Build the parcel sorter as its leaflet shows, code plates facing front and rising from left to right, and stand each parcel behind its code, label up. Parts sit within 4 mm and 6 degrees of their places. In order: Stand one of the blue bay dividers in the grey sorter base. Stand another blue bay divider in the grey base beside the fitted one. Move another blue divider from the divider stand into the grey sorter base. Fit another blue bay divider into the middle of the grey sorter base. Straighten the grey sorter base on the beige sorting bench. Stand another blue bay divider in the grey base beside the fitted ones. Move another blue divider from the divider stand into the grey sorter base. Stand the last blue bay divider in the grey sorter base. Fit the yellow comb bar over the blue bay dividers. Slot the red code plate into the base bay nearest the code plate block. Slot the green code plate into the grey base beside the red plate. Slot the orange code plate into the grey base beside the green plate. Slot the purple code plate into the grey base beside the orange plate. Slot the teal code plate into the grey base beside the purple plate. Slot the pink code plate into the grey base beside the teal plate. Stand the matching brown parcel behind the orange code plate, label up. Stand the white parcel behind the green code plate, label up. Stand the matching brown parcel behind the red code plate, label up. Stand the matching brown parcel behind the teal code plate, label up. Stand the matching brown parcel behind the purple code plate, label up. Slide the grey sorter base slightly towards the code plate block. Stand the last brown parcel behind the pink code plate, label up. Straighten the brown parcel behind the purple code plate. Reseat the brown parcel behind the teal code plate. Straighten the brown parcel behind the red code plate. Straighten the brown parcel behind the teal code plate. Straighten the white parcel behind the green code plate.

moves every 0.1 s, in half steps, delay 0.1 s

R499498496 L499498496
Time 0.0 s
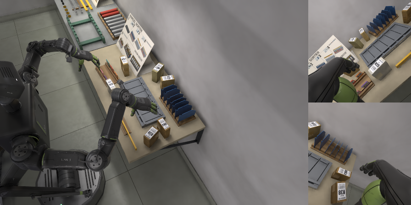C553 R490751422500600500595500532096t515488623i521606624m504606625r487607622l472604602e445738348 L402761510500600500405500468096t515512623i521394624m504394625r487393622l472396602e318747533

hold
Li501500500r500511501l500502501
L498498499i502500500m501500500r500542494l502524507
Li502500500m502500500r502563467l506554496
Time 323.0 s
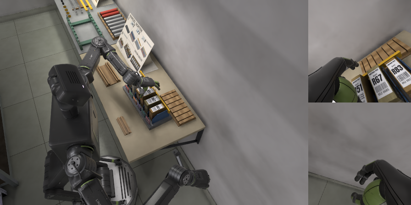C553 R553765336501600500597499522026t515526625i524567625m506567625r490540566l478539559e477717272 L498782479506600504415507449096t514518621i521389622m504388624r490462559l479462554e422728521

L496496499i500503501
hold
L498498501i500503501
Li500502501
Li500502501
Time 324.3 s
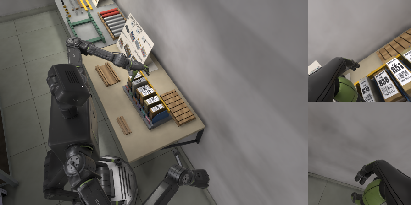C553 R553764336501600500597498522026t515526625i524567625m506567625r490540566l478539559e478717272 L479776509505600503415506447096t515512623i523394624m506393625r490460566l479461559e384727519

L491518511e486506494
Ll500500501e499504496
L499500498
hold
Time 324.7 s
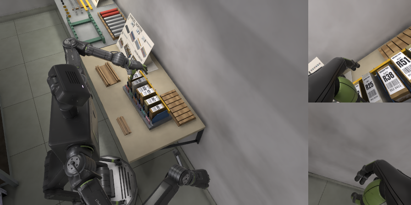C553 R553764336502600500597498522026t515526625i524567625m506567625r490540566l478539559e478717272 L479778510505600503415506447096t515512623i523394624m506393625r490460566l478461559e382728518

hold
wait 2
L499498498
hold
hold
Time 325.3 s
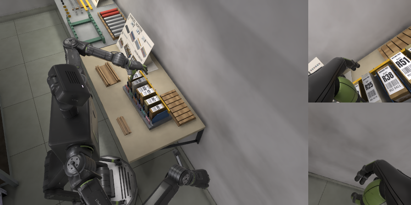C553 R553764336501600500597498522026t515526625i524567625m506567625r490540566l478539559e478717272 L479778509505600503415506447096t515512623i523394624m506393625r490460566l478461560e383728518

hold
Lt500505498i499494497m498493498r499500497l500500497
hold
Li499494498
Lt500503499m500497500r500501498l501501498
Lt500503499r500501498
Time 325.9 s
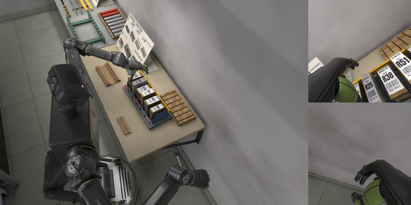C553 R553764336501600500597498522026t515526625i524567625m506567625r490540566l478539559e478717272 L479778509505600503415506447096t515516621i522387621m504386623r490460563l478461557e383728518

Li500497499m500498500r500501498l501501498
Lr500501498
Lt500501500r500501498
Lm500499500r500501498
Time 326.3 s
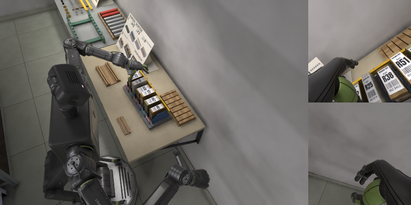C553 R553764336501600500597498522026t515526625i524567625m506567625r490540566l478539559e478717272 L479778509505600503415506447096t515519620i522385620m504384624r490462561l479462554e383728518

Li500498499r500501498
hold
hold
L499514498500502500500
L499532498500504500500
